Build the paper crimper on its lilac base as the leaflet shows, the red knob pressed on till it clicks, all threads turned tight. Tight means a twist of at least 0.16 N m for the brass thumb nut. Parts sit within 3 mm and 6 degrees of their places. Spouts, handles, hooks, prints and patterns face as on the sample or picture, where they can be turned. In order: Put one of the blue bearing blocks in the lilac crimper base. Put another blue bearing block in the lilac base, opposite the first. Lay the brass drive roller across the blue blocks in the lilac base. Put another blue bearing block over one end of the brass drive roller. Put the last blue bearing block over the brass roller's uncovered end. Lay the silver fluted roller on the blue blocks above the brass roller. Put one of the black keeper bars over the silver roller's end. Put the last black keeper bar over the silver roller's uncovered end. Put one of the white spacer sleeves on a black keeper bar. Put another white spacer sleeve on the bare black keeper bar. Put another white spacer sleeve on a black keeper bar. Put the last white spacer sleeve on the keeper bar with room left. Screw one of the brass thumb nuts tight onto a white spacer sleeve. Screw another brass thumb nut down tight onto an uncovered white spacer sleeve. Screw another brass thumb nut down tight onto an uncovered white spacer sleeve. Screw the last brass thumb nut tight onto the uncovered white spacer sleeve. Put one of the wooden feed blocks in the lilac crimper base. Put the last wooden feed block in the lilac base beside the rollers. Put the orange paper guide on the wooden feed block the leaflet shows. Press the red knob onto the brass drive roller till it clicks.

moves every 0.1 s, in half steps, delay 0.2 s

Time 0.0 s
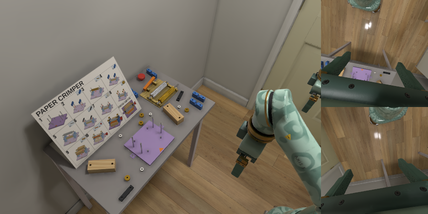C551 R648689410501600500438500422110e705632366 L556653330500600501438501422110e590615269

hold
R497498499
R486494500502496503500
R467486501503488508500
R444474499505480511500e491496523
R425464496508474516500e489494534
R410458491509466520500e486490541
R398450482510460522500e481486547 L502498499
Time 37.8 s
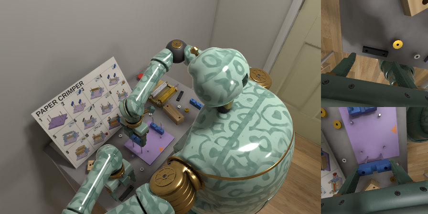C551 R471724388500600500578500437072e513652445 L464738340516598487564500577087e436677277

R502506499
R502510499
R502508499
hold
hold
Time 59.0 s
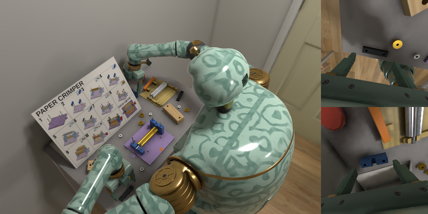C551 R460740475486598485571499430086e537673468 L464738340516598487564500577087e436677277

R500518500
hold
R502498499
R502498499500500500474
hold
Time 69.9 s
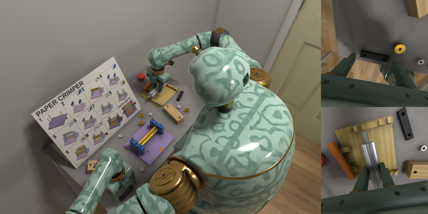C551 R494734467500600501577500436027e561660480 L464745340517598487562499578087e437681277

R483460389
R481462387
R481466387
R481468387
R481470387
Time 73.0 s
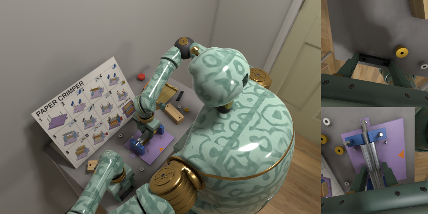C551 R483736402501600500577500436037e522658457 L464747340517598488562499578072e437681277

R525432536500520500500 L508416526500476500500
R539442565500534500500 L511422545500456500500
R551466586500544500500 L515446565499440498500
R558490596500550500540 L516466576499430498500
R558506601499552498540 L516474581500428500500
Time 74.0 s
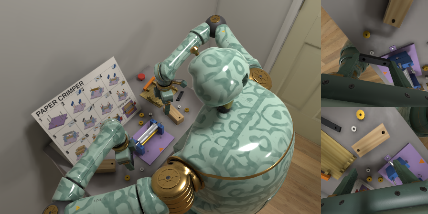C551 R504725439500600500519500402087e560646479 L470724369521598505473500596072e428673300

R558536593500552500500 L513476573501430502500
R559536591502550499500 L511478563502440499500
R557536584502548499500 L508484548502456499500
R548532571502542499500 L506490527502474499500
R536524553500532500500 L502496511501488502500
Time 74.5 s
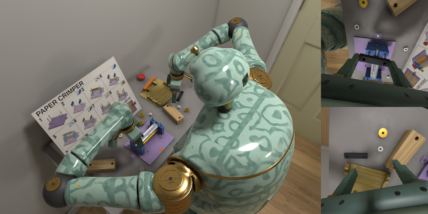C551 R520735463500600500473500404087e584653482 L473718386515598515426501568072e427668316

R522512533500518500500
R509504513 L499500498500500500500
R501500502502502499500
hold
hold
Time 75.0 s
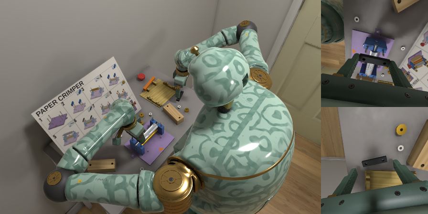C551 R525738471500600500458500409087e590655482 L473718388514598516423500564072e427668317

hold
R500514500 L502512499
R498530501 L502524499
R498538501 L502528499
R500536500 L500524500
R502530499 L500520500
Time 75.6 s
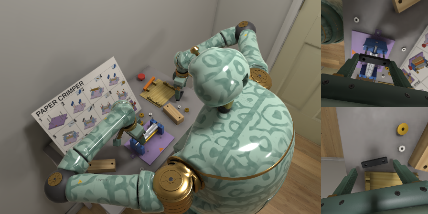C551 R525742471501600500458500409087e588657482 L473721388514598516423500564072e427670317

R502524499501498502474 L501518497
R502514499 L501516497
R500504500500500500500 L502514499
L500508500
hold
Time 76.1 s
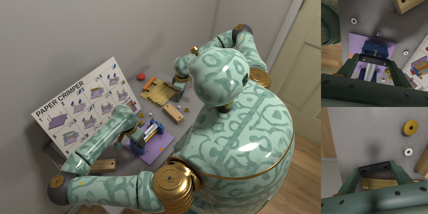C551 R525748471500600501459501409072e587659482 L473726387514598516423500564072e428674316

hold
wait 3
L500512500
R502502499 L500524500
L502520499
hold
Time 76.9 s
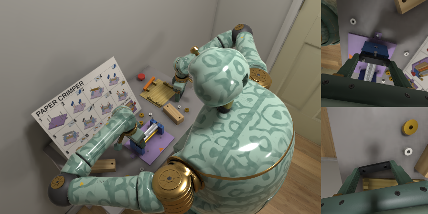C551 R525748471500600500459501409072e587659482 L473729388514598516423501564072e428676316

hold
L500500500500500500510
hold
hold
hold
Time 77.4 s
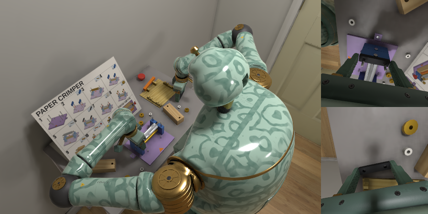C551 R525748471500600501459501409072e587659482 L473730388514598516423501564082e428676316

R502498499 L500496500
R501480497 L500480500
R496460493500494500500 L501460497498500501500
R483448468500478500500 L501456477495500503500
R470448441500462500500 L503470454492500506500
R456454421500450500500e443474502 L510508436488500511500
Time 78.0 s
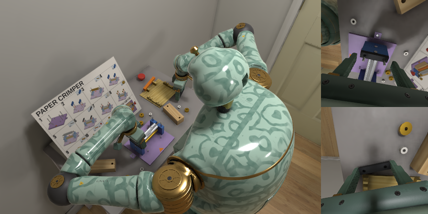C551 R523742469500600500465500406072e587657482 L473724386513598515423501564082e427671316

R452460414500444500500e427474499 L521544428486500512460
R452464412499440498500 L527562429485500510460
R454464410498440501500 L524560435485500510460
R454464410498442501500 L517546450488500508483
R452464412500442500500 L511532466492500506500
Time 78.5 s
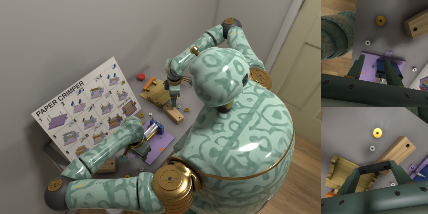C551 R511731447500600501514501401072e569651481 L477734369504600503423501563039e428673312

R451464413500442500500 L505518482
R452464412500442500500
R456466417498446501500
R460470423498450501500
R468476439498460501500
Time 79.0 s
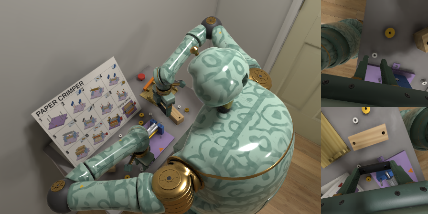C551 R500723426500600501558501419072e550646476 L479738364501600500423501563029e428676312

R479484459500474500500
R489490481500488500500
R496496493
hold
R503500501500500500500
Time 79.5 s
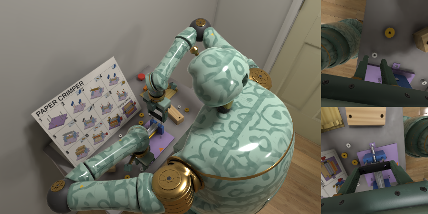C551 R493718415500600500577500436072e538644468 L478738364501600500423501563029e428676312

R503502501 L502502499
R501512502 L500514500
R500524500 L500528500
R502528499 L500534500
R502524499 L500534500501500502500
R502520499 L502530499
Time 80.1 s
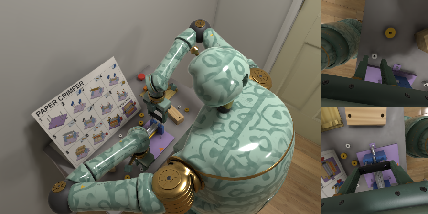C551 R493722415500600500577500436072e537647469 L478742364502600500423501563029e429679311

R500516500 L502526499500500500477
R500514500 L502516499500500500500
R500514500 L500504500
R500510500
hold
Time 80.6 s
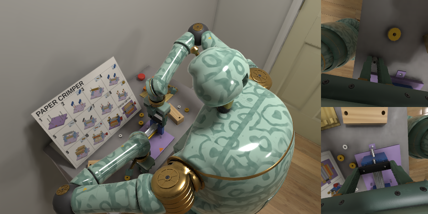C551 R494727415500600500577500436072e536650469 L479748364501600500423501564014e430682311

hold
R500512500
R500522500
R500518500
R502506499
